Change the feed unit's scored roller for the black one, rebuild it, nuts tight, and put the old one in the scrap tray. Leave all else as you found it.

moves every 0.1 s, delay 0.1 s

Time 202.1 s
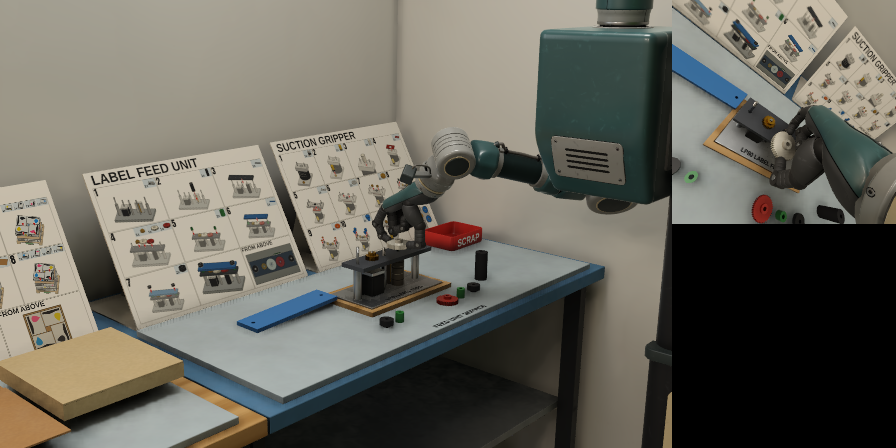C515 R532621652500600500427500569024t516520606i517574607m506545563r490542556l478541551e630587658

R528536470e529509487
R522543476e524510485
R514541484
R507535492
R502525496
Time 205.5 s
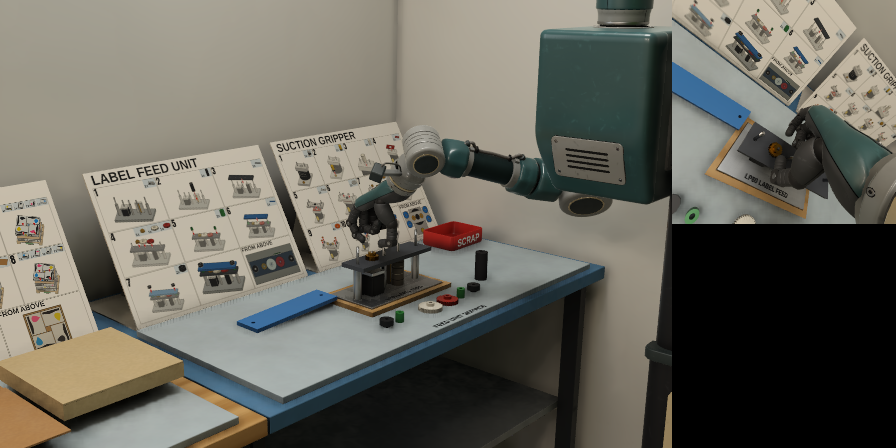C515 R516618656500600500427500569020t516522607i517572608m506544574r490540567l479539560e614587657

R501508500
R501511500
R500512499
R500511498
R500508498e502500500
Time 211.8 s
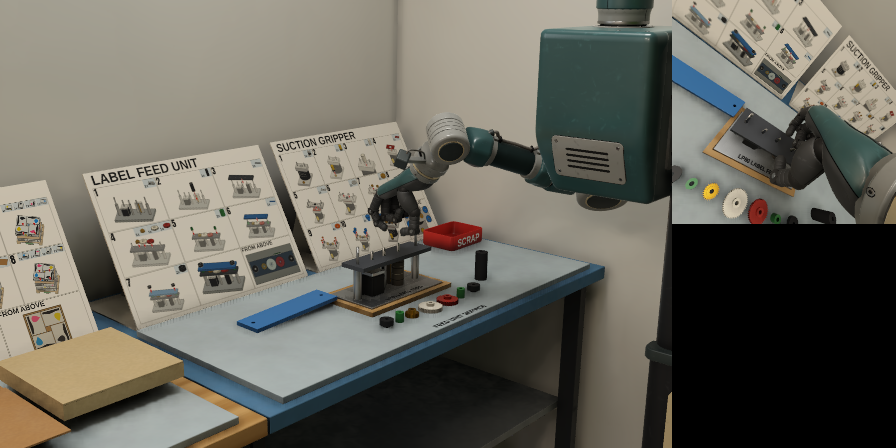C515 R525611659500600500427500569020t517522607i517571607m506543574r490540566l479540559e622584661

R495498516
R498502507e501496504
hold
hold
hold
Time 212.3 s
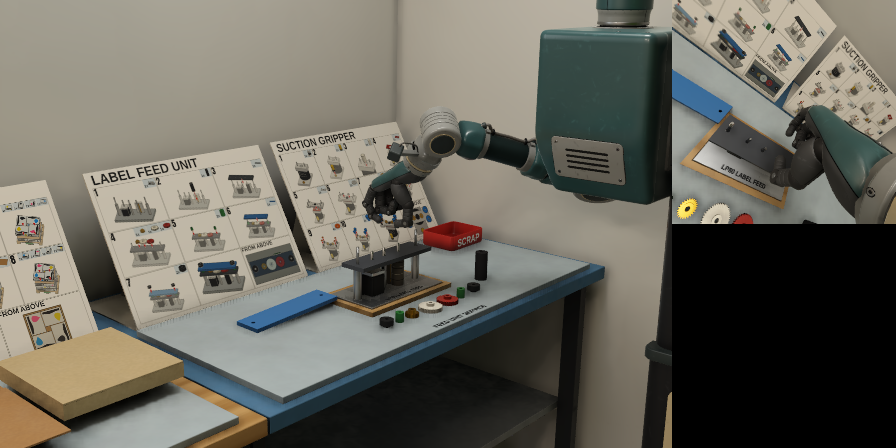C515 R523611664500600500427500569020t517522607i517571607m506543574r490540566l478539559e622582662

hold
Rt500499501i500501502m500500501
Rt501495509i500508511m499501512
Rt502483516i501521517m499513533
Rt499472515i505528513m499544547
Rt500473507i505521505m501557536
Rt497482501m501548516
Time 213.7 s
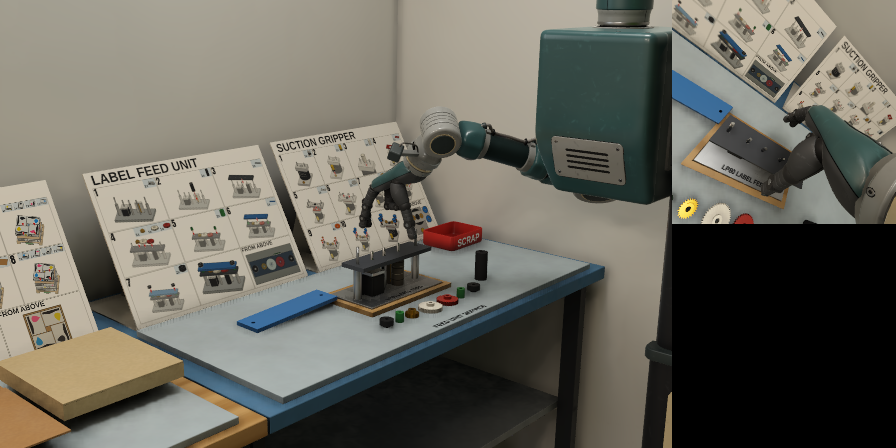C515 R523611664500600500427500569096t515488623i523605624m506606626r490540566l478539559e622582662

R500517499t500515501i500486501m500489500
R501517499t500505500i500495500m500488500
R501517499501500499500t500503500i500497500m500495500
R500516499m500495500
R499513499t500507500i500498500m500499500r500500499
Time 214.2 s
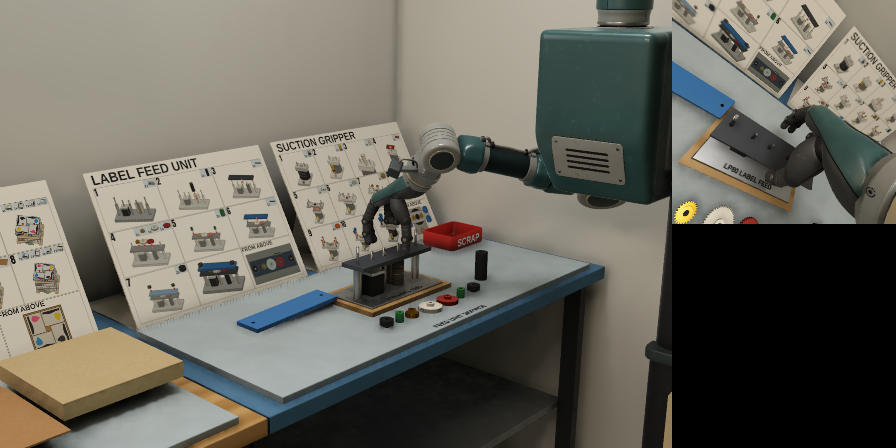C515 R523620664501600500427500569071t515504624i523589625m506591625r490540566l478539559e623585660

R500510499t500501500m500498500r500500499
R501505499r500500499
R500502499r500500501
R500501499r500500501
hold
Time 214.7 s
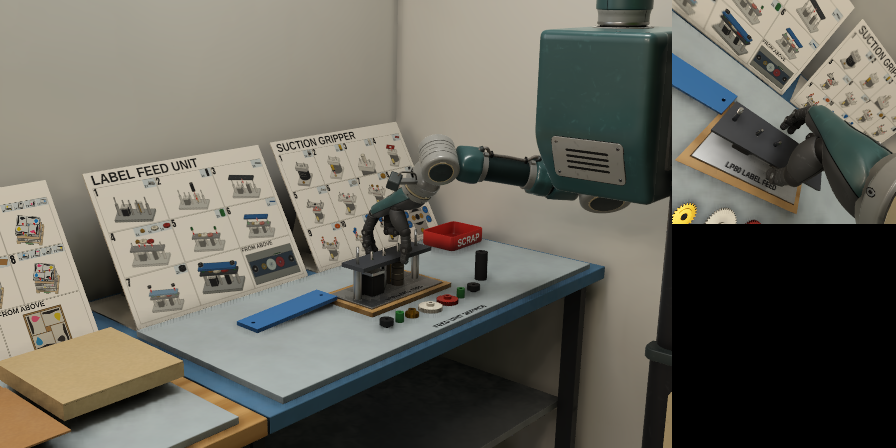C515 R523624664501600500427500569068t515506624i523588625m506589625r490540566l478539559e623586659

hold
Rt500503500i501497500m500497500
Rt500505500i501495500m500495500
Ri500495500m500495500
Rt500505500i500495500m500495500
Rt500504500i500495500m500495500
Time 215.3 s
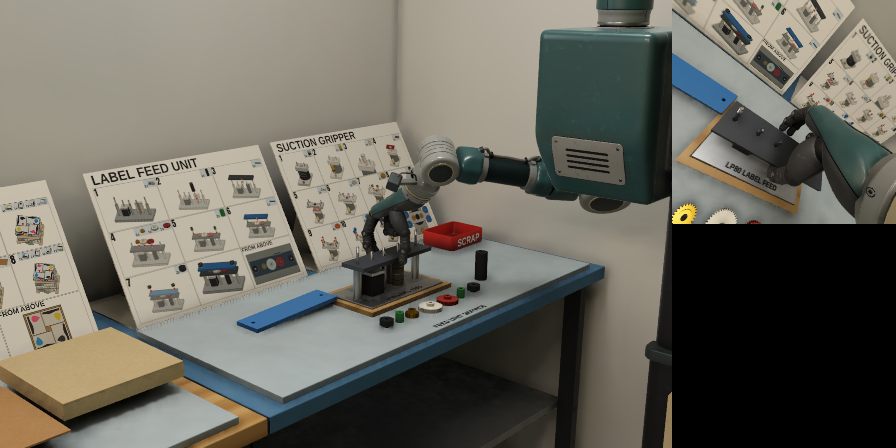C515 R523624664501600501427500569059t515510624i524583625m506584625r490540566l478539559e624586659

Rt500504500i500495500m500495500
Rt499499500i500499500m500495500
Rt500504500i500498500m500499500
Rt500512499i499495499m500496499r500500497l501500498
Rt501521497i499491499m500493498
Rt501521497i499491499m500491498r500500497l501500497
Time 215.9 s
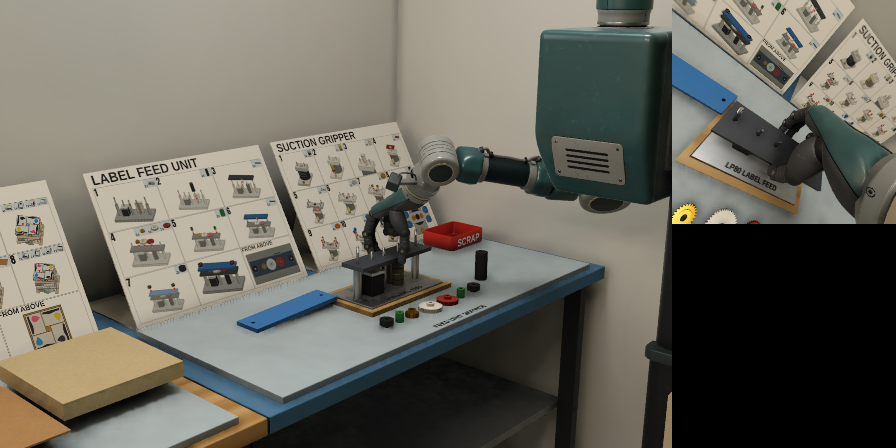C515 R523624664501600501427500569052t515512624i524579625m506579625r490540565l479539558e624586659

Rt501522497i499489499m500490498r500500497
Ri499488499m500489498r500500497l501500497
Rr500500497
Rr500500497l500500498
R500498499l500500498
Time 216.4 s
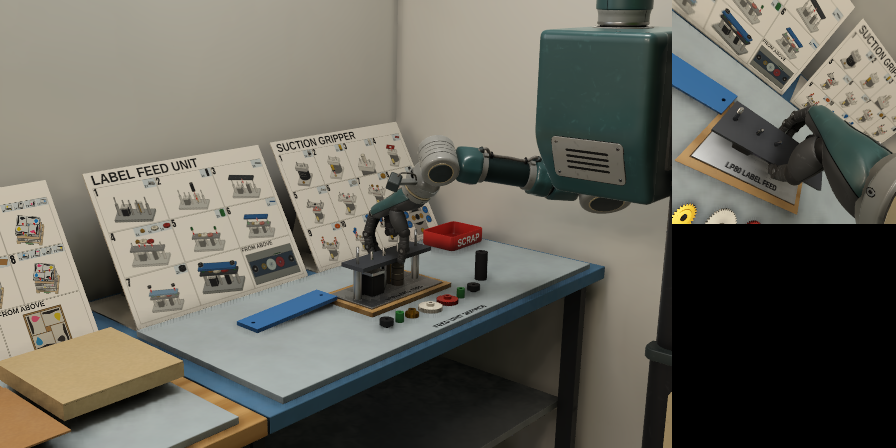C515 R523624664501600501427500569051t515513624i524579626m506579625r490540560l479539554e624586659

R500493499r500501497l500501498
R500486499
R500481498
R500479498t502522496i499489498r499501499l500501499
R500478498
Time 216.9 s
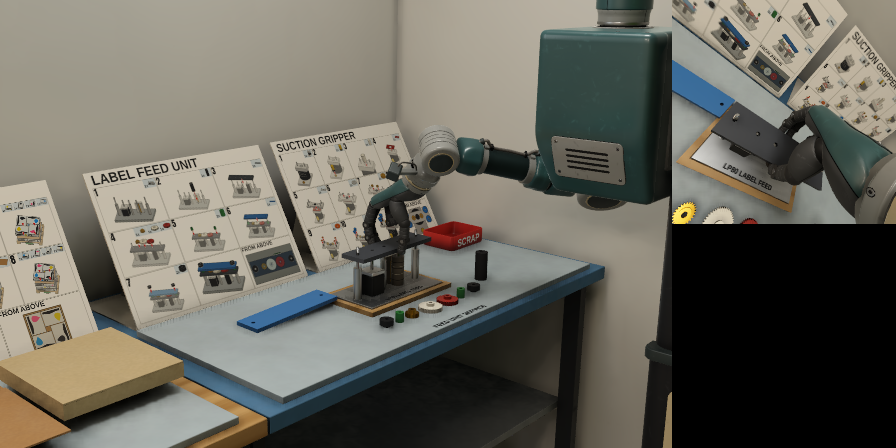C515 R523617664501600501427500569051t515513624i524579626m506579625r490541557l479540552e622585660

R500478497
R496479491r500501499l500501499
R490481482e482496501
R481485470e471500496
R475492460e464505490
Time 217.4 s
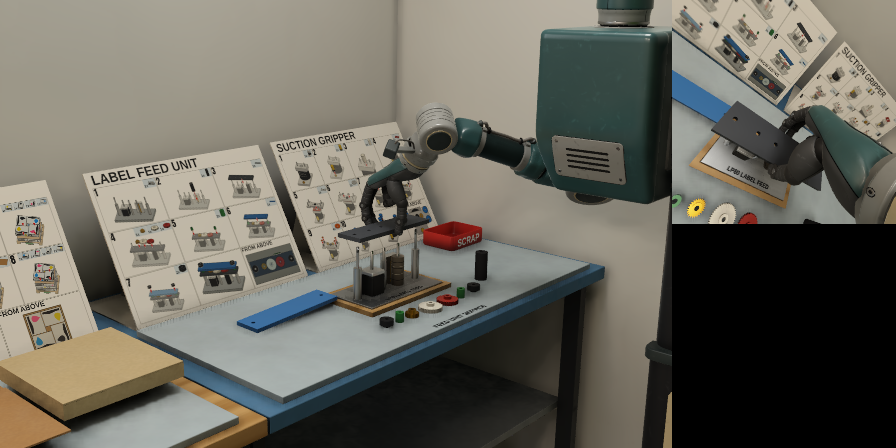C515 R520607658501600501427500569051t515513624i524579625m506579625r490542556l478542551e615583661

R473497454500500499500e460508485
R473500454e460508482
R473504454501500499500e461507479
R473508455e464507477
R474516457e469508475
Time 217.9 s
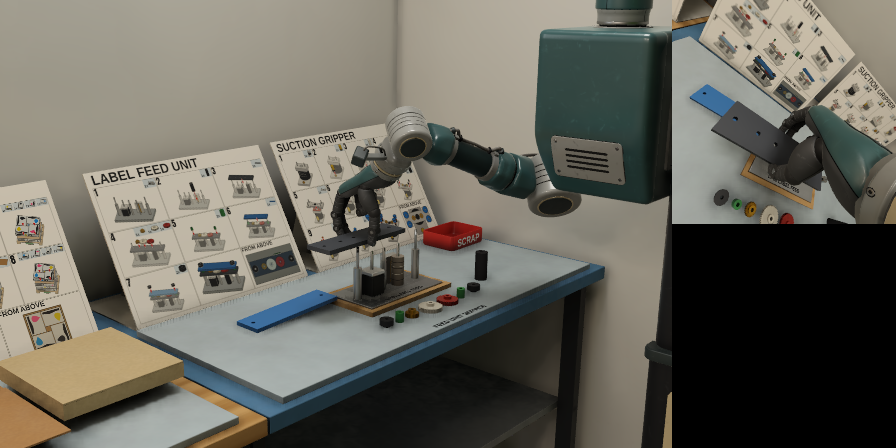C515 R506609634502600502427500569051t515513624i524579625m506579625r490542556l478542551e595587651

R476524461e475509475
R480533466501500500500e483510476
R485540473
R490544481
R494544488500500500500
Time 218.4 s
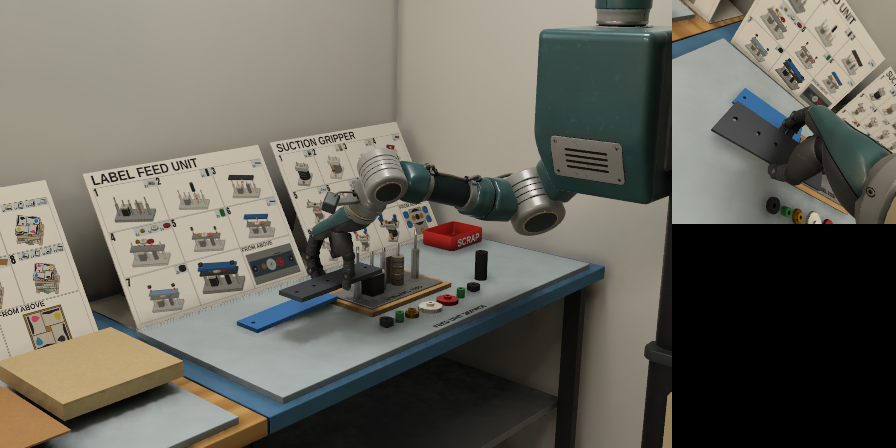C515 R497624619502600503427500569051t515513624i524579625m506579625r490542556l478542551e587591640

R497536494
R499528497
R500518499501500500500
R500511499e500500500
R500503499500500500500
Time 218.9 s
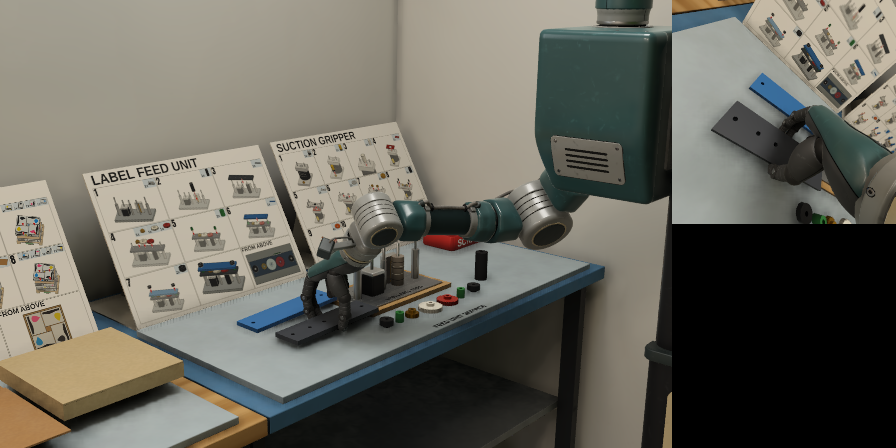C515 R496639617503600503427500569051t515513624i524579625m506579625r490542556l478542551e588596635

hold
hold
R500500499
hold
hold
hold
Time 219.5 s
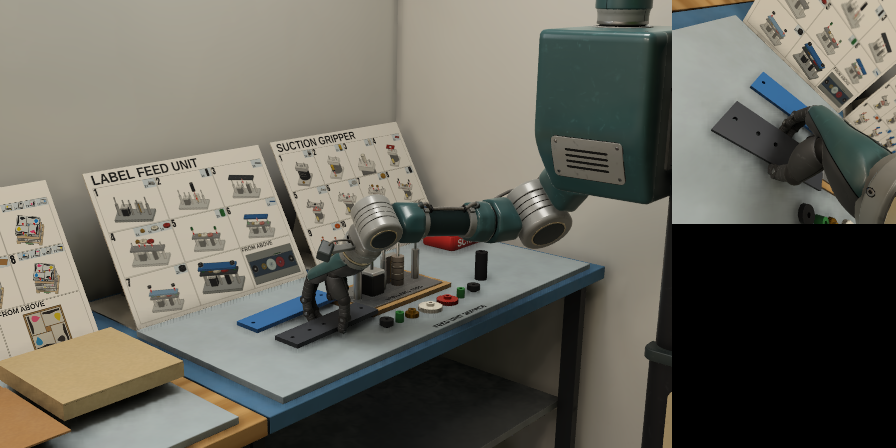C515 R495640617503600503427500569051t516513624i524579625m506579625r490542556l478542551e588595635

Rt501511499i500495500m500495499
R500498499t501500500i500499500m500499500
Rt500499500i500501500m500501500
R500497499t500499500i500502500m500502500
R501494499t499499500i500502500m500503500
R501490499500499500500t500498500i500503500m500503500
R502482501500494500500t499493500i500507500m500507500r500500503l500499503
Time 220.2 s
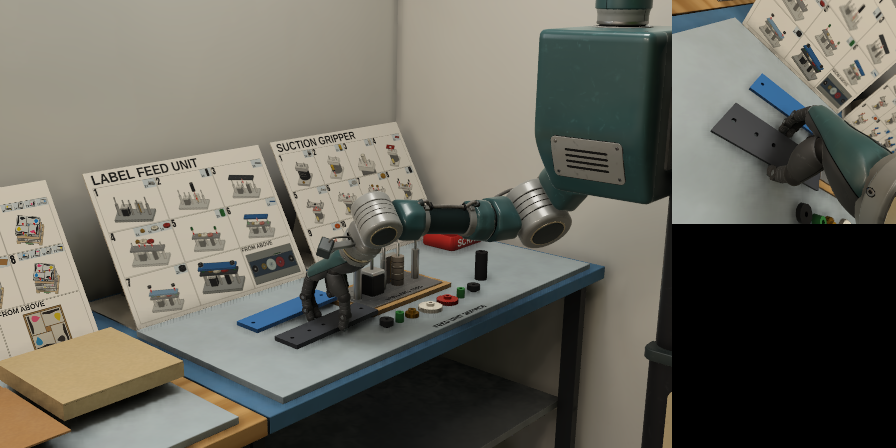C515 R496638617503600503427500568057t516510625i524582626m506582625r490542556l478542551e588595635

R503473503500488500500t500495500r500499504
R506466508500484500500r500498507l501498506
R509465513500483500500l500499504e513484531
R513469519499482500500r500500504l500500503
R516472523499482500500r500500502l500500502
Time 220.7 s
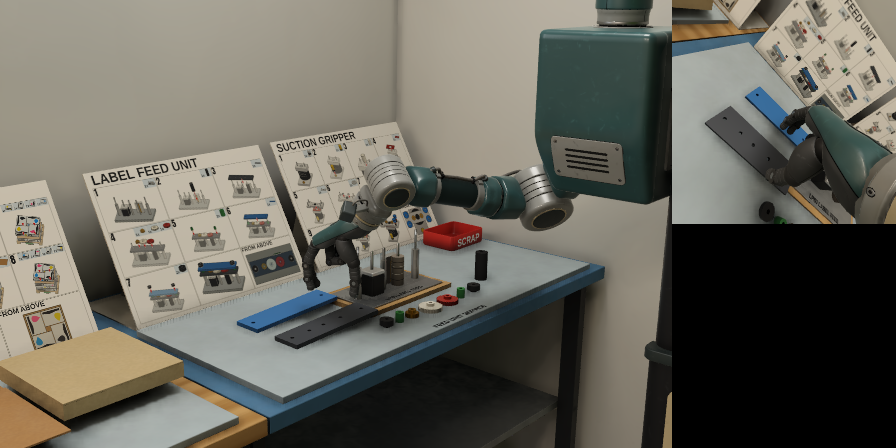C515 R498624622502600504413500549068t516505625i524588626m506588625r490540563l478540557e591590645

R519477526499482500500r500500502
R520480527499482500500r500500502
R520484529499482500500l501500501
R520486530500482501500
R521489531500482500500
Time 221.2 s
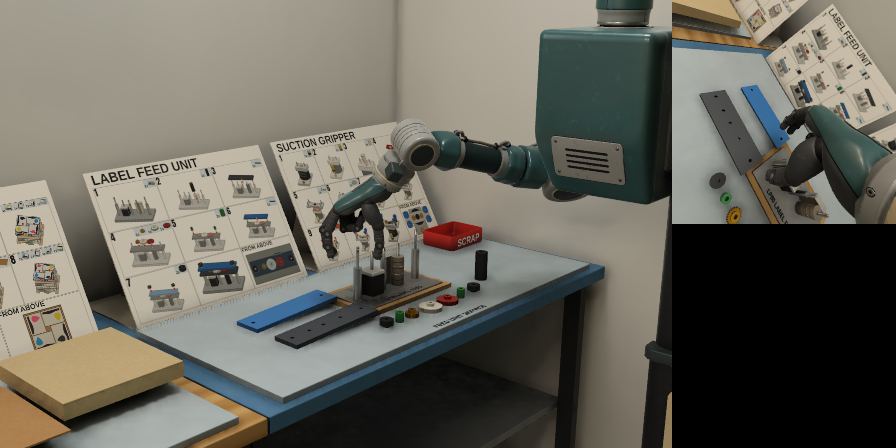C515 R509613638501600502401500515068t515505625i524588626m506588625r490540566l479540559e609579663

R522491531499482500500e533475521
R522492531499482500500l500499501e531475518
R522493531499482500500e528479513
R522495531499482500500
R521496532500482500500
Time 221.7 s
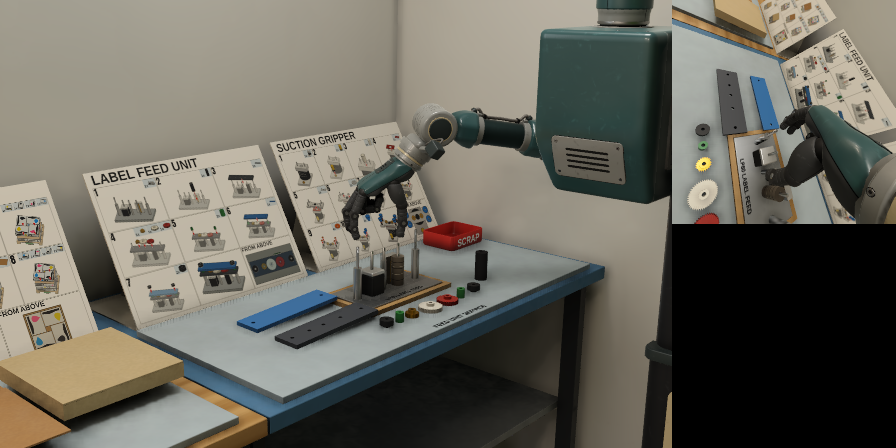C515 R519609654500600501401501486068t516505625i524588626m506588625r490540566l479539560e622570670

R521499531500482500500
R520503528500483500500
R515508520500486500500
R509511511500490500500
R503508504
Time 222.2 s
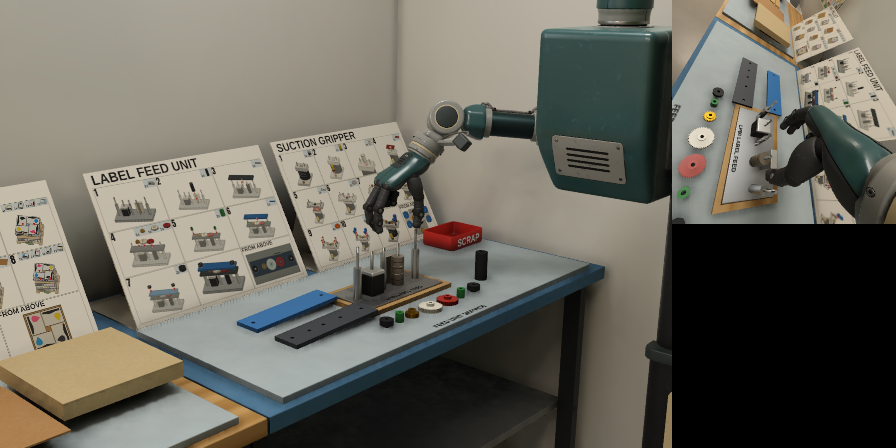C515 R529612668500600500410500457068t516505625i524588626m506588625r490540566l479539560e631565673

R500503500500498500500
hold
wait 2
Ri499501500m500499500
Rt500496500i498506500m499488496
Rt500490500i495512500m499466480
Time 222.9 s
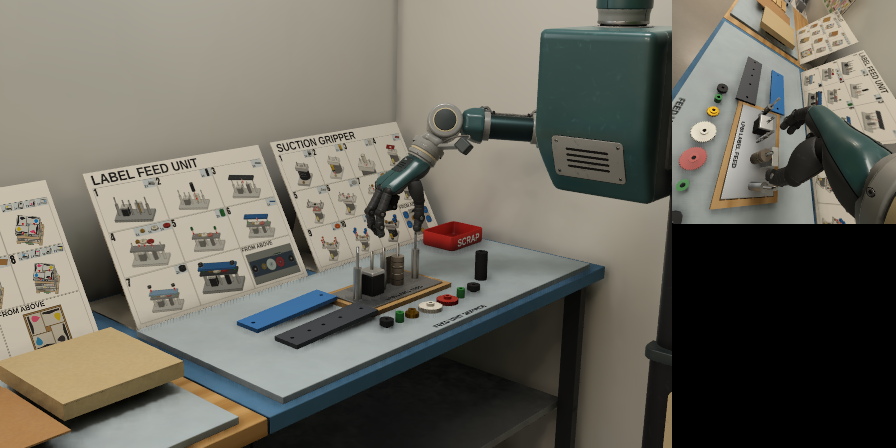C515 R529613669500600500410500455068t515504625i523590626m506585625r490540566l479539560e630565673

Rt499485499i493515499m499460462
Rt500487498i494511498m500471459
Ri498505498m501489474
Ri498501499
Rt500499500m501499494
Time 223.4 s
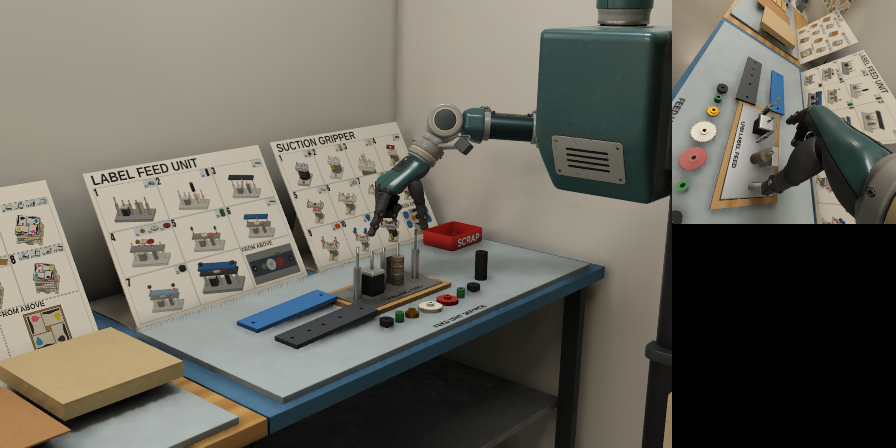C515 R529613669500600500410500455071t515488623i516605624m506544579r490540566l479539560e630565673

Rm500500495
hold
hold
R501500499t500505501i500488502
R501501499t500511501i500482502
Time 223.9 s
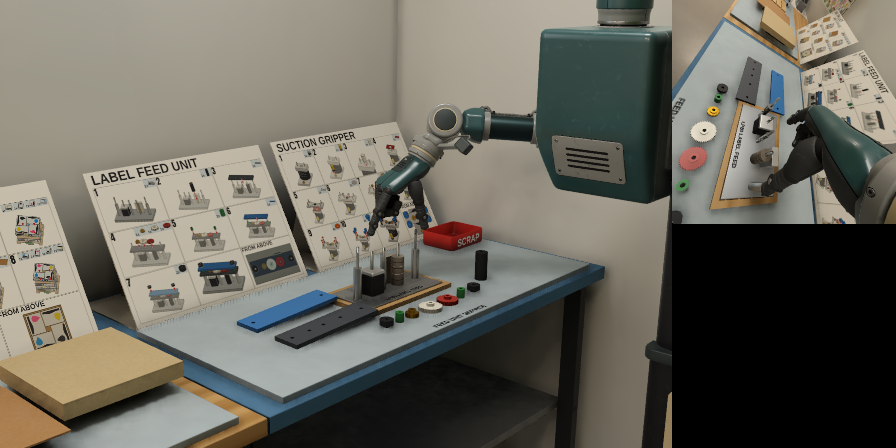C515 R529613669500600500410500455071t515488623i515605624m506544574r490540566l479539560e630565673

R500502499t500511501i500484501
Rt500513500i500487500
R500501498t500512500i500488500
R500501499t500512500i500487500
R500502499t500512500i500490500
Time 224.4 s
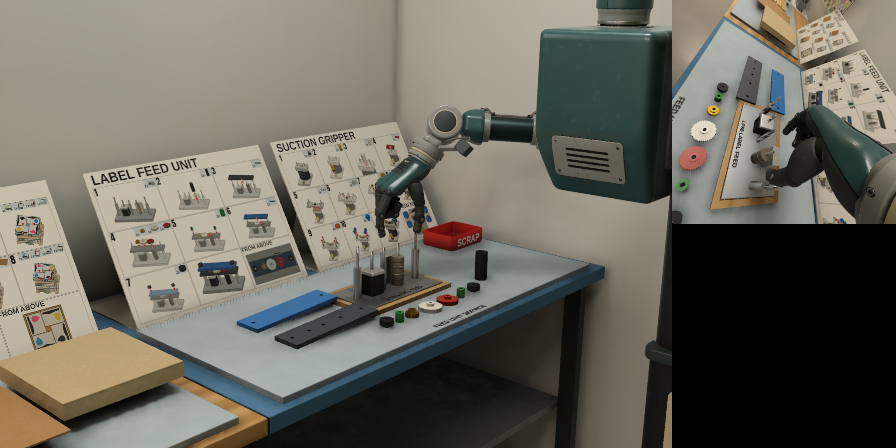C515 R529614669500600500410500455040t515507624i515579625m506544574r490540566l479539560e630565672

R500502499t500511500i500495500
R500502499500499499500t500510500i500497500
Rt500501500i500496500
R500501499t501504499i501491498m500500498r500500498l500501498
Rt500502500i500499500m500500501r499500500l500501500
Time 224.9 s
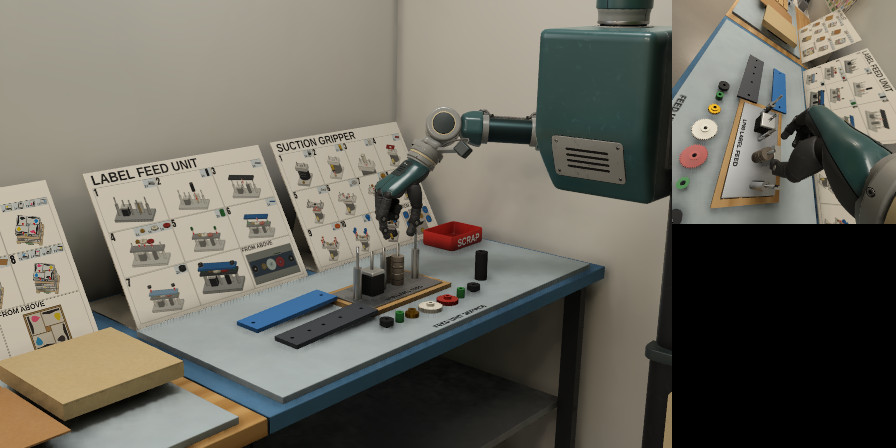C515 R529615669500600500411500455022t515519624i516569625m506543573r490540566l479539559e630566672

R500501499t500505500i500498500m500500501r500500499
R500501499t499500500i499504501r500500501l500500501
R500502499t499500500
R500503499
R500509498
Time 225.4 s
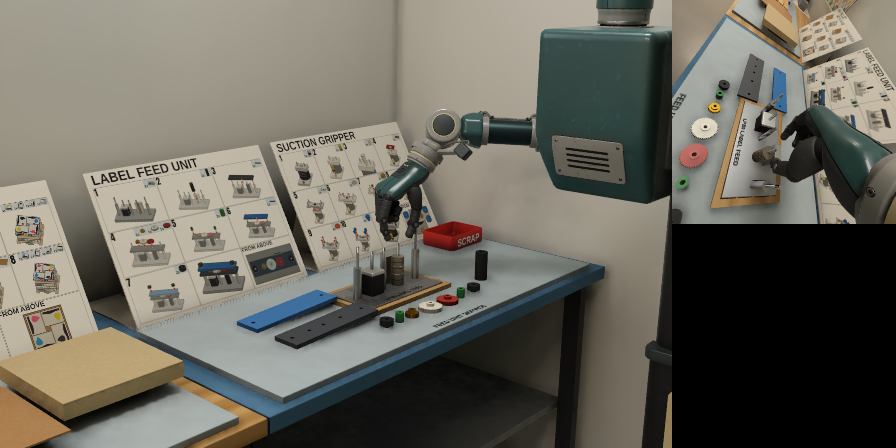C515 R529616669500600500411500455020t515522624i515571625m506543574r490540566l478539560e630566672

R500515498
R500519499
R500520499
R500518498
R501514498
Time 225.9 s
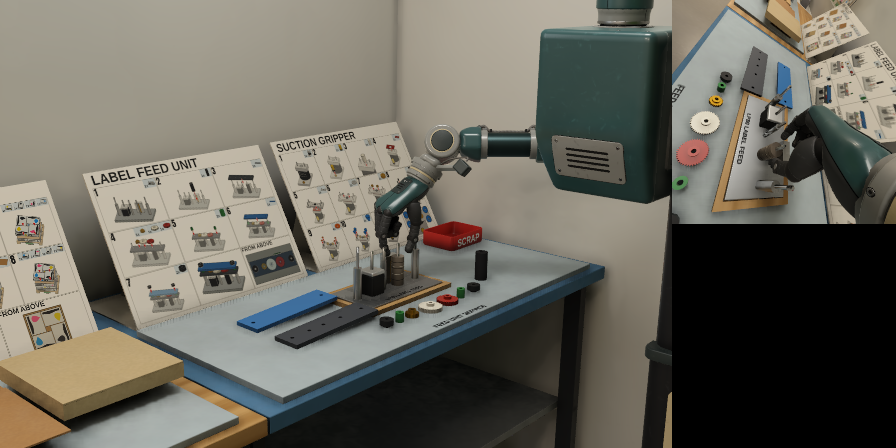C515 R529625669500600500411500455020t515522624i515571625m506543574r490540566l478539560e629570670

R500508499
R500504499
hold
hold
Rt500503500i500497500
Rt500505500i500495500
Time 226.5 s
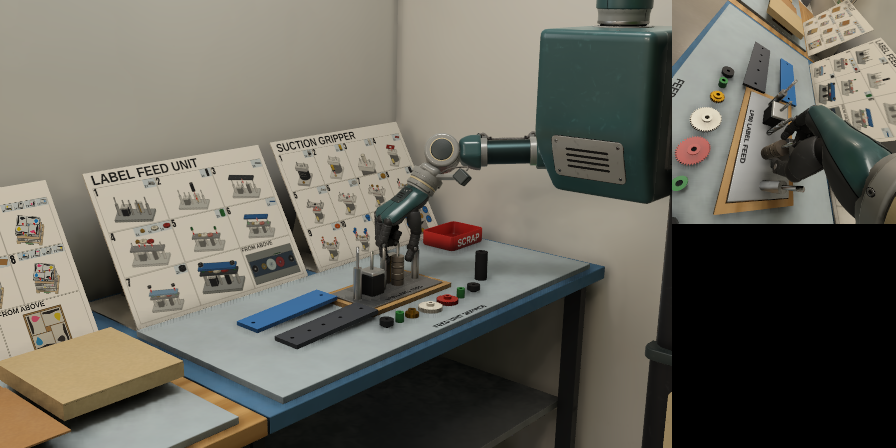C515 R529628669500600500411500455019t515523624i515570625m506543574r490540566l478539560e629571670

Ri500495500
Rt500504500i500495500
Rt500504500i500495500
Ri500495500
Rt500499500i500498500
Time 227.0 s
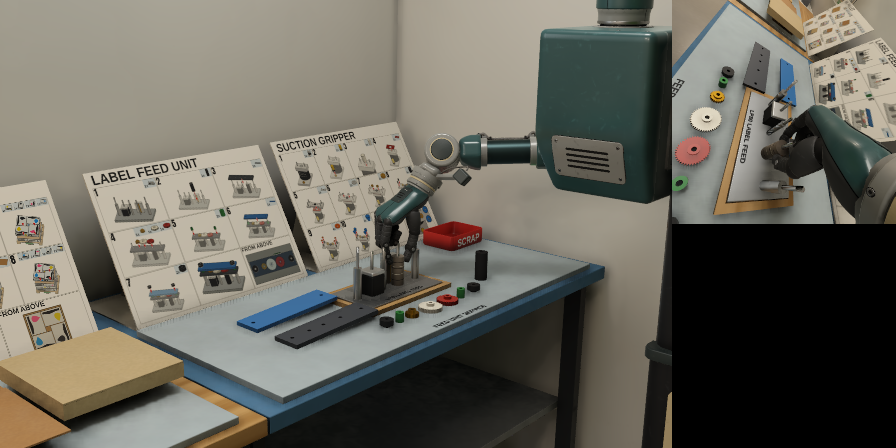C515 R529628669500600500411500455011t515528624i515564626m506543574r490540566l478539560e629571670

Rt501504499i501494498m500500499r500500499l501500499
Rt501509498i501490497m500500497r500500497l501500498
Rt501513497i502487496l501500497
Ri502488496m500500497r500500497
Rt501509498i501492498m500500497r500500497l501500497
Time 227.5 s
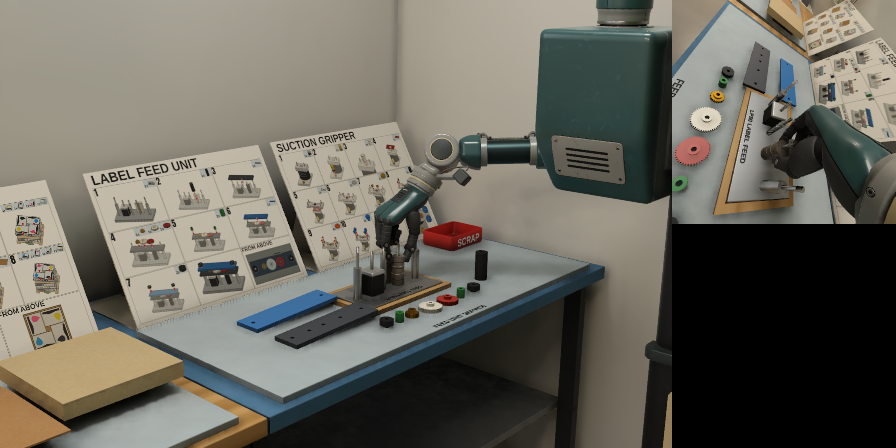C515 R529628669500600500411500455009t515529624i516562625m506544571r490540563l479539557e629571670

Rt501506498i501494498m500500497r500500497
Rm500500497r500500497l500500498
Rm500500497r500501498l500500498
R500498499m500500497r500501498l500501498
R500492499
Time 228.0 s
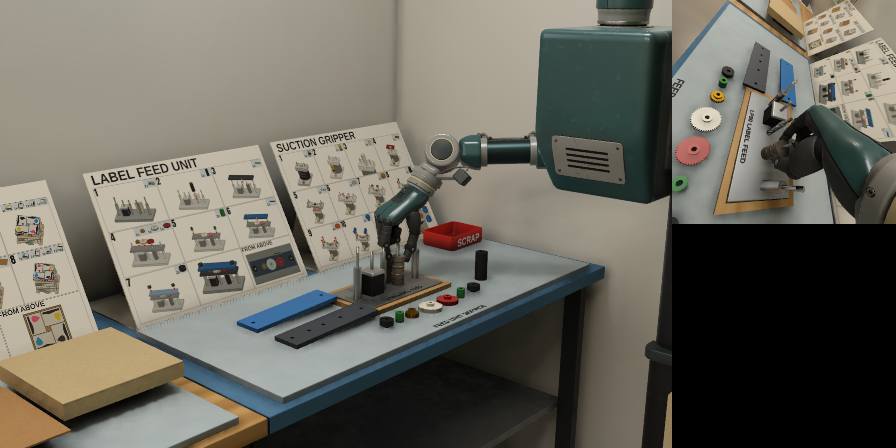C515 R529628669500600500411500455010t515529624i516563625m506544567r490541559l479540553e629571670

R500485499
R500476498r499502499
R500471498t501507499m500501499
R501468498t501509498i501491498l500501499
R500468498t501507499i501493499m500501498r500501499e501486507
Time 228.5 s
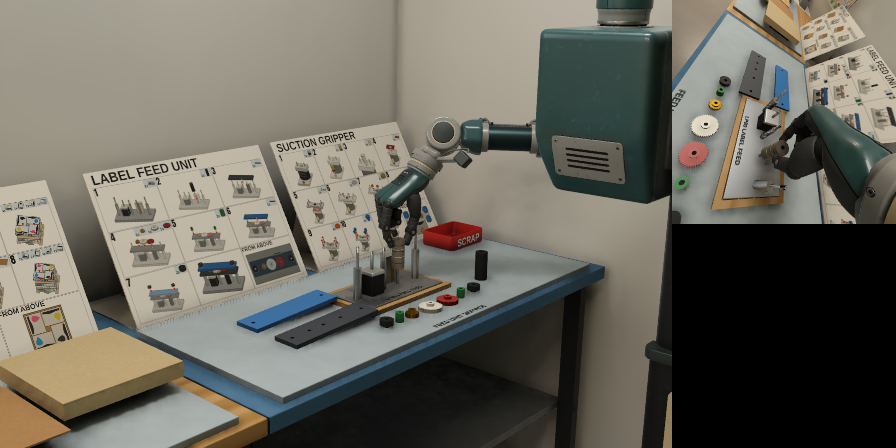C515 R529616669500600500411500455010t515529624i516563625m506545565r490542558l479541553e630567672

R500469498i501493498m500500499
R501470500t501508498i501491497
R504472506500505500500t501510498i501490497m500500499r500500499
R507474513500510500500t501509498i501492498l500500499
R513480525500515500500t501507499i501494499
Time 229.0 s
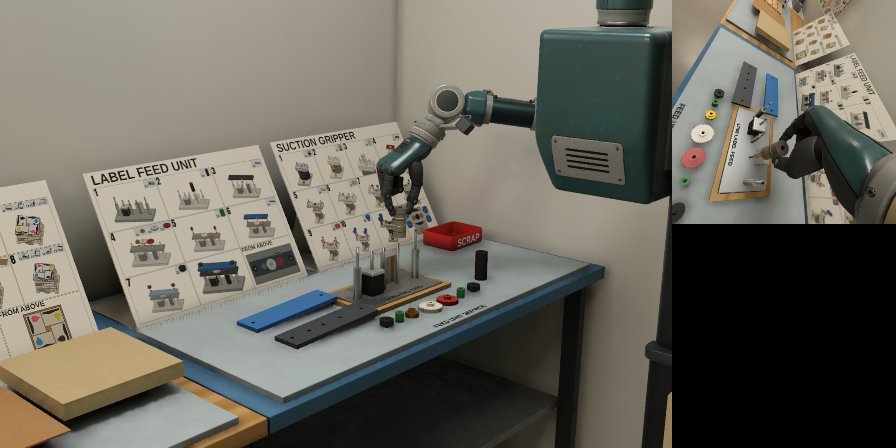C515 R530601672500600500408500461010t515529624i515562625m506545563r490543557l478542552e632560675

R518486535500517500500m500500501l500500501
R521492541500518500500i501493498r500500501
R520496542500518500500
R520499542500519500500
R520500542500519500500
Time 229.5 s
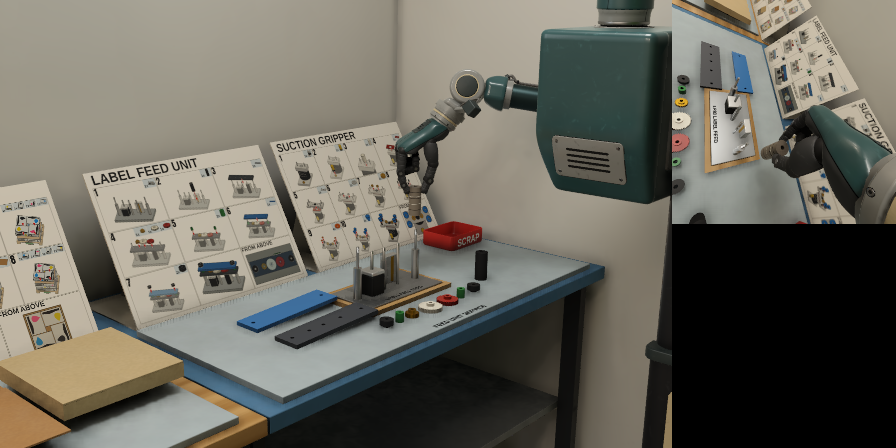C515 R540598694500600499400500492010t515529625i516563626m506545564r490543557l478542552e642556675

R521501542501518500500
R521502542501518500500e511493499
R520503542500518500500e507493500
R520504542500518500500
R520506541501518500500t501507498m500500501
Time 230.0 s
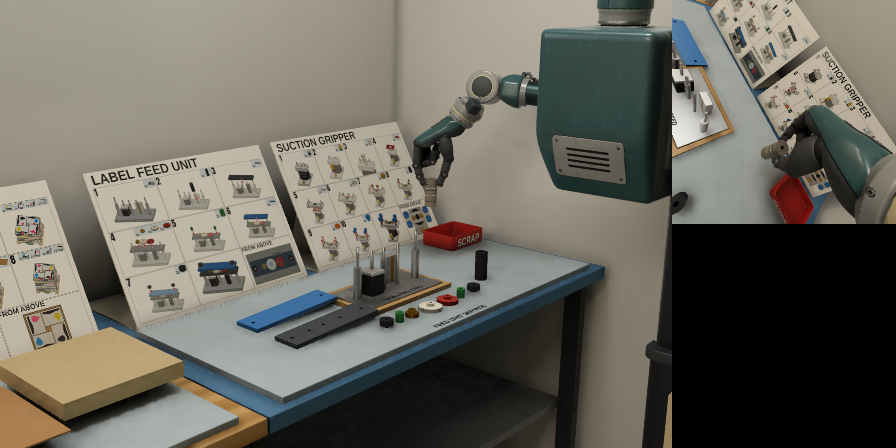C515 R550599717500600499403501525010t515529625i516563626m506545564r490543558l478542553e646553674

R520507541501519500500
R520508540501519500500t501509497i501491497
R519511540501518501500t500510497i501490497m500500499r500500499l501500499
R519515539500518500500t501512497i502488497
R518519537500518500500t501513496i502487496m500500498
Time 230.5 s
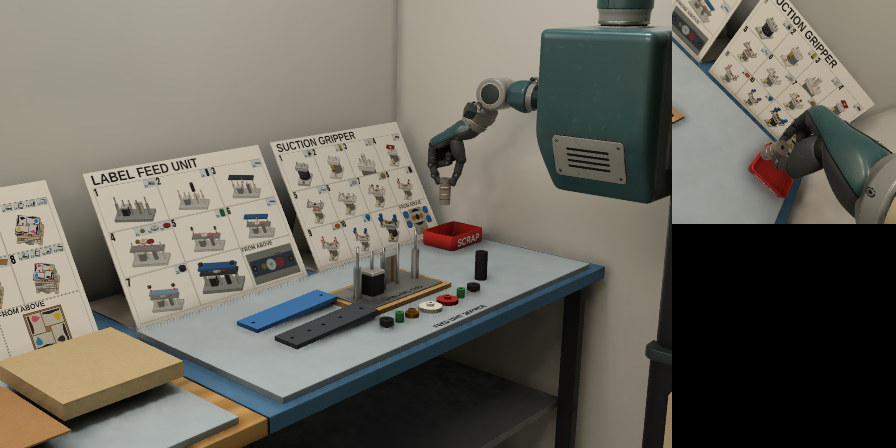C515 R560605739500600499417500556010t515529624i515562625m507545564r490543557l478542552e645554674

R515523531501518500500t501514496i502486495r500501499l500500499
R512527524501516500500
R507525513501512500500
R503520505501508500500i502486496
R501510500501505500500
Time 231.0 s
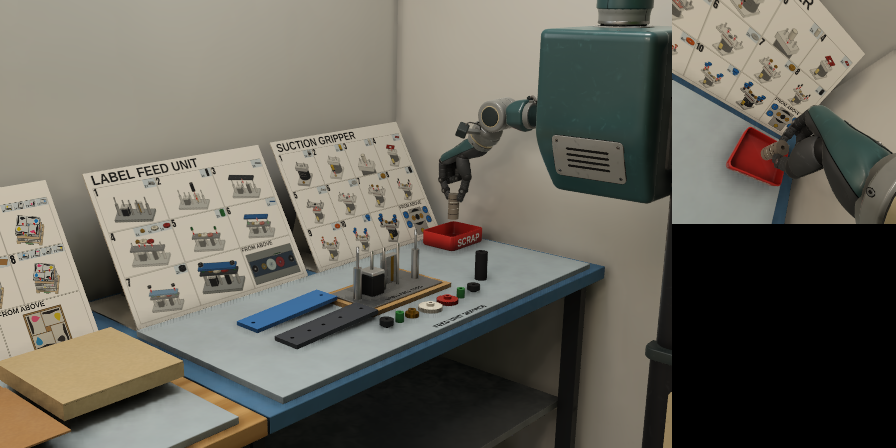C515 R565618751500600500433500574009t515529624i515562625m507545563r490543556l478542551e640558674

R500503498t501510498i501490498
Rt501506499i501494499
Rm500500501r500499501l500500501
Ri501493498m500500502
hold
hold
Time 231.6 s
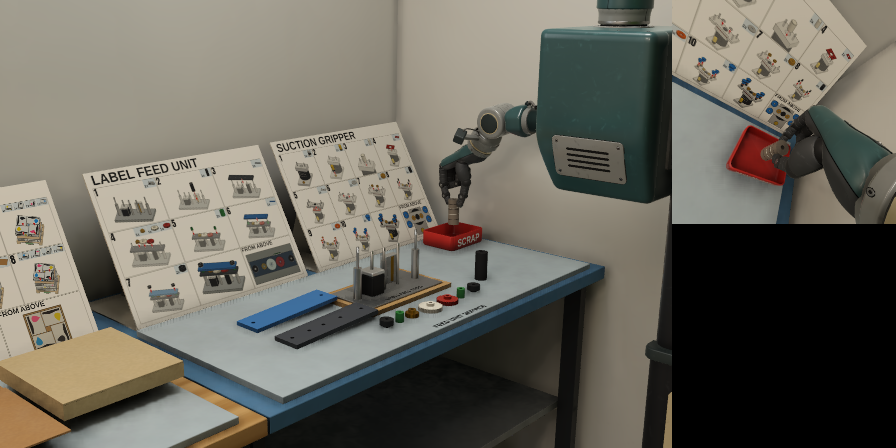C515 R565619750500600500435500576010t515529624i515563626m507544564r490542557l478541552e640559674

hold
hold
R500498498
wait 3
R501503498
R502509498
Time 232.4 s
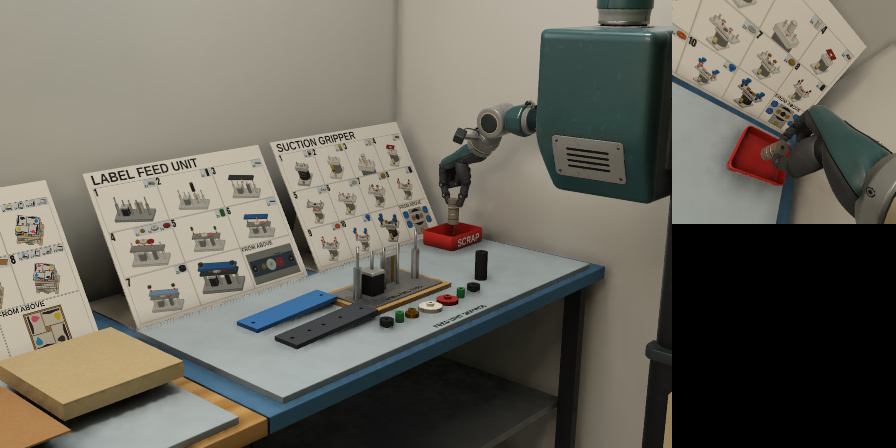C515 R565619750500600500435500576010t515529624i515563626m507545564r490542557l478541552e640559674

R502515497
R502518497
R502516497
R501511497
R501505498
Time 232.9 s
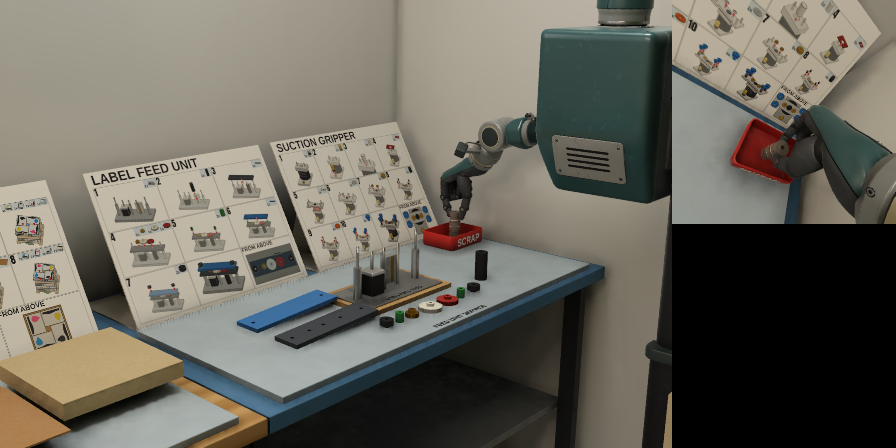C515 R566627750500600500435500576010t515529624i515563626m507545564r490542557l478541552e639562673

R500501498
R500499498
hold
R500499498
R500501498
R500503498
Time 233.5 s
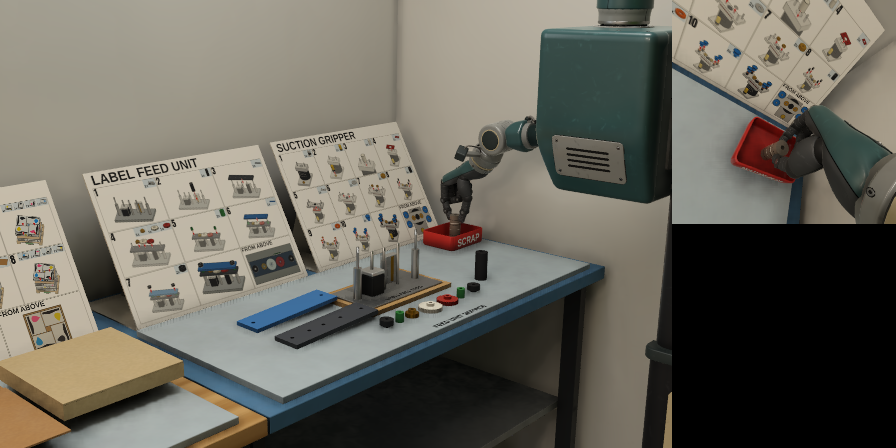C515 R566628750500600500435500576010t515529624i515563626m507545564r490542557l478541552e639563673

R500504498
R500503499e496499501
R500503499
R501503499
R501504497
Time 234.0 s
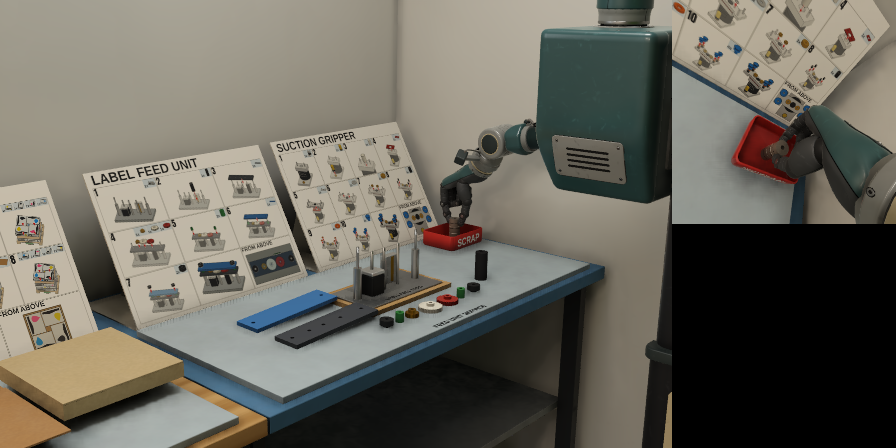C515 R566630750500600500435500576010t515529624i515563626m507545564r490542557l478541552e638563673

R500498498t500508498i501492498
R500498498l501500500
hold
Rm500500499
hold
hold
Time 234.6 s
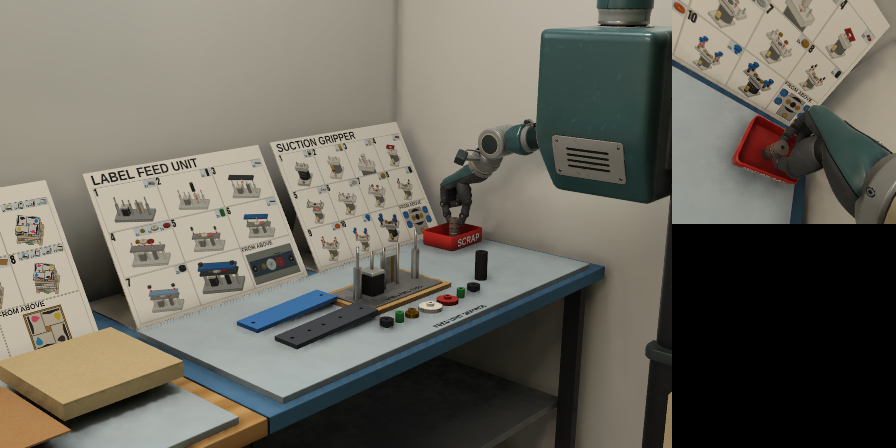C515 R566630750500600500435500576010t514529624i515563626m507545564r490542557l478541552e638563673

R501499498t501505499i501495499
Rt500501500i500499500
Rt500499500i500501500m500500501
Rt500498500i500501500
R500499498t500498500i500502500
Rt500497500i500503500
Rt500494500i499508500m500500502r500500502l500499501
Rt501496500i500506499m500498504r500499504l500500503
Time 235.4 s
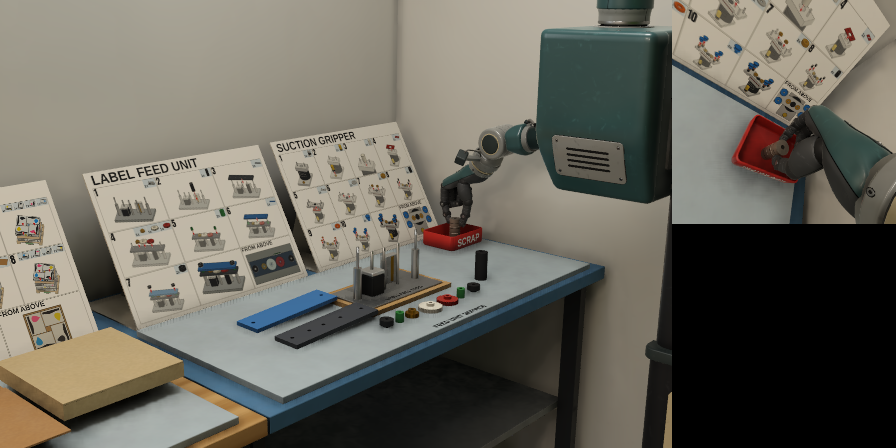C515 R566630750500600500435500576015t514525624i515566626m507545564r490542557l478541552e638562673

Rm500498505l500499504
Rm499500506
R500497498m499501506r500500502
R500492498l500500502
R501486495500498500500m500500502r500500502
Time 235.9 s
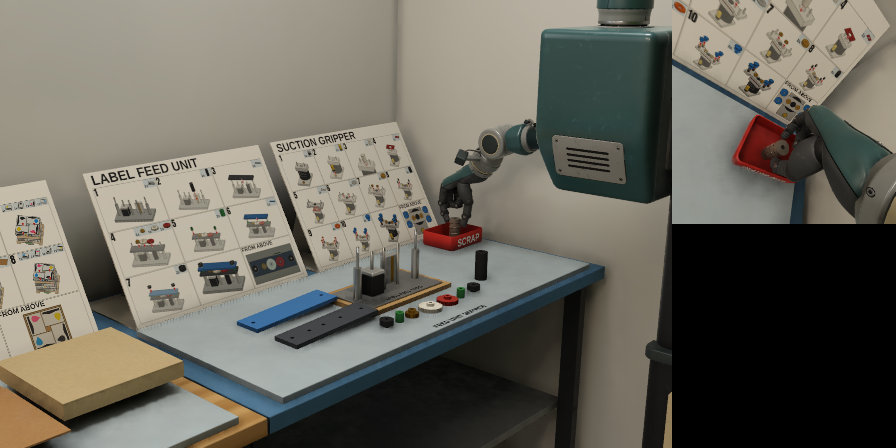C515 R566630750500600500435500576021t515522624i515572625m506543573r490541562l478540556e638562673

R501478487500494500500r500500502l500500502
R502474475500490500500
R503476459500487500500r500500502
R504482447500485499500
R504488442500485499500r500499501l501499501
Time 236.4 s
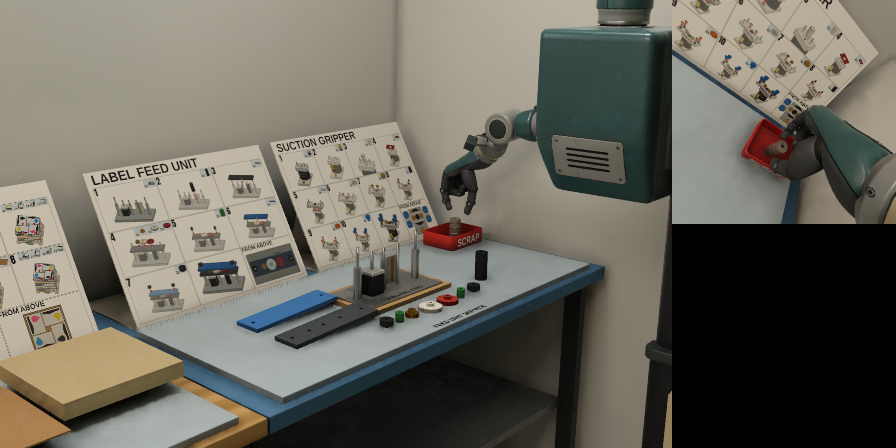C515 R568619738500600500424500565021t515522624i515572625m506543574r490541565l478540558e653556671

R504492441500484500500r500499501
R504496440499484500500
R504498440499484500500
R504501440499484500500
R503504441499484500500
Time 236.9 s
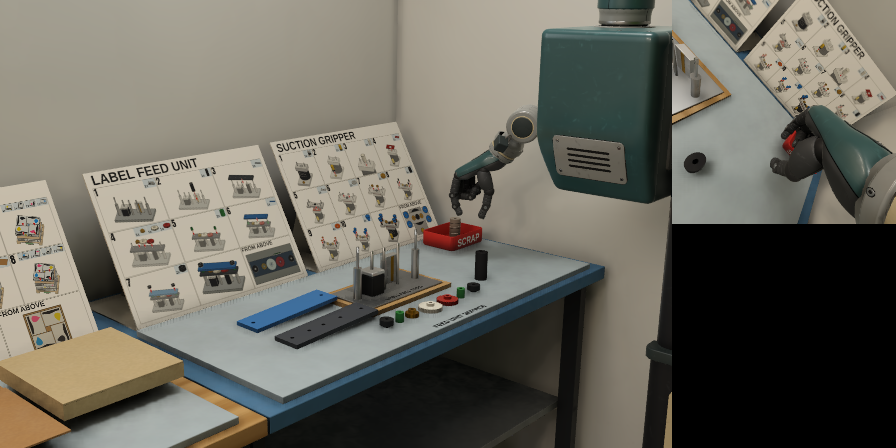C515 R571616708500600501409500541021t515522624i515572625m506543574r490540566l479539559e668547666

R503508445499485500500
R503512455499487500500
R502515470500491500500
R501514484500494500500
R500508493
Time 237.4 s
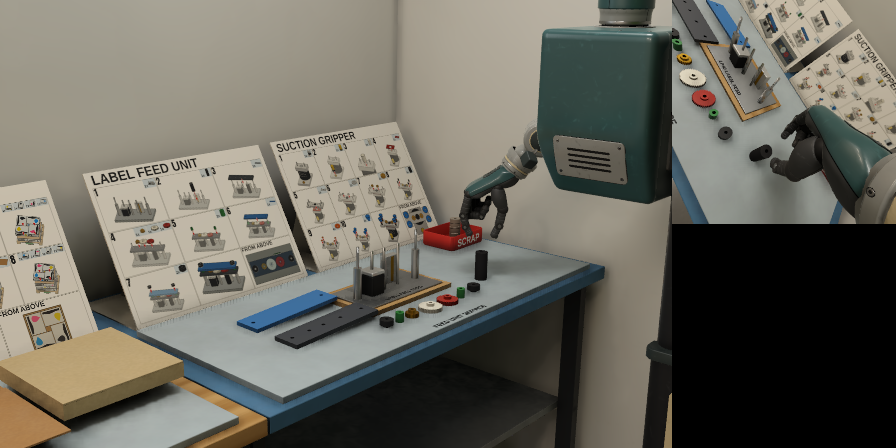C515 R573622687500600501402500520021t515522624i515572625m506543574r490540566l479539559e672545664

hold
hold
R500499498
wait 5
R499500499
hold
